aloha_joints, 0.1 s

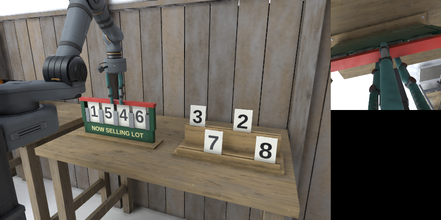R joints 45 -55 25 105 -15 57 -35, 522 -47 205, 0 0 -100, 50 -87 0, 43. Torso joints 825. Base. Camera -374 -700 462, 88 40 -27, 41 -91 -2
[0.785, -0.965, 0.444, 1.840, -0.261, 0.994, -0.611, 0.34, 0.825, 0.000, 0.000, 0.000]

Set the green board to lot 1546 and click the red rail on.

[0.782, -0.962, 0.439, 1.834, -0.265, 1.009, -0.616, 0.58, 0.825, 0.000, 0.000, 0.000]
